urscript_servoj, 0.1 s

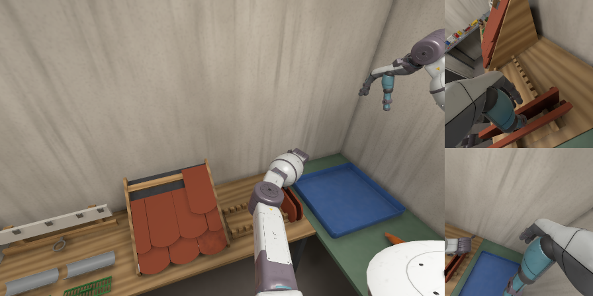R joints 122 52 -68 81 -101 98 -154, 722 -381 763, 0 0 -100, 100 0 0, 119, tips 21 -14 152, 30 130 154, 6 130 155. L joints 94 -6 -105 40 84 -96 147, 820 -92 166, 3 -23 -97, 17 -96 23, 28, tips 22 -34 153, 30 -82 154, 6 -82 155. Torso joints 554. Base. Camera -30 324 1182, 79 -7 -61, -13 -99 -5
servoj([2.1214, 0.9024, -1.1868, 1.4101, -1.7649, 1.7071, -2.6816]) # right
rq_move(0) # right
set_thumb([0.021, -0.014, 0.152]) # right
set_index([0.030, 0.130, 0.154]) # right
set_middle([0.006, 0.130, 0.155]) # right
servoj([1.6429, -0.1020, -1.8253, 0.6991, 1.4684, -1.6789, 2.5577]) # left
rq_move(195) # left
set_thumb([0.022, -0.034, 0.153]) # left
set_index([0.030, -0.082, 0.154]) # left
set_middle([0.006, -0.082, 0.155]) # left
set_torso([0.554])
set_base([0.000, 0.000, 0.0000])

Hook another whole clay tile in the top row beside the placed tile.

servoj([2.1186, 0.9017, -1.1879, 1.4081, -1.7649, 1.7051, -2.6824]) # right
servoj([1.6014, -0.1038, -1.7758, 0.6805, 1.3984, -1.6777, 2.5514]) # left
rq_move(194) # left
set_thumb([0.022, -0.033, 0.153]) # left
set_base([0.000, 0.000, -0.0004])
